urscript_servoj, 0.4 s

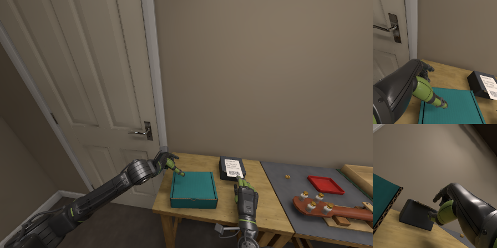R joints 38 42 -88 103 -71 -82 122, 519 -161 938, 95 1 -30, 30 -11 95, 17, tips 15 25 124, 16 69 125, 7 43 74, -10 40 66, -22 39 59. L joints 36 43 -42 120 26 -63 99, 530 112 996, 31 -67 -67, -91 -42 0, 64, tips 15 8 124, 15 -98 126, 6 -44 74, -10 -41 66, -22 -39 59. Torso joints 453. Base. Camera 113 14 1449, 87 13 -48, 15 -99 0
servoj([0.6597, 0.7250, -1.5280, 1.8018, -1.2447, -1.4326, 2.1225]) # right
rq_move(211) # right
set_thumb([0.015, 0.025, 0.124]) # right
set_index([0.016, 0.069, 0.125]) # right
set_middle([0.007, 0.043, 0.074]) # right
set_ring([-0.010, 0.040, 0.066]) # right
set_little([-0.022, 0.039, 0.059]) # right
servoj([0.6285, 0.7445, -0.7374, 2.0890, 0.4464, -1.0989, 1.7284]) # left
rq_move(85) # left
set_thumb([0.015, 0.008, 0.124]) # left
set_index([0.015, -0.098, 0.126]) # left
set_middle([0.006, -0.044, 0.074]) # left
set_ring([-0.010, -0.041, 0.066]) # left
set_little([-0.022, -0.039, 0.059]) # left
set_torso([0.453])
set_base([0.000, 0.000, 0.0000])

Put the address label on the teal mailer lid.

servoj([0.6895, 0.6984, -1.5022, 1.7368, -1.2189, -1.3827, 2.1445]) # right
rq_move(234) # right
set_thumb([0.014, 0.031, 0.124]) # right
set_index([0.015, 0.064, 0.125]) # right
set_little([-0.021, 0.039, 0.059]) # right
rq_move(160) # left
set_thumb([0.015, -0.015, 0.124]) # left
set_index([0.015, -0.080, 0.125]) # left
set_middle([0.006, -0.043, 0.073]) # left
set_little([-0.022, -0.039, 0.060]) # left
set_base([0.000, 0.000, 0.0001])
